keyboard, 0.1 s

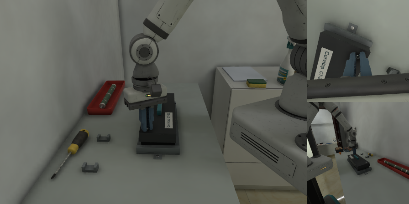R -27 341 560, 0 100 -1, -91 0 -41, 8. Base. Camera 422, -1 43 90, 100 2 0

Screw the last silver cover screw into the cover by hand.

> e12 x8
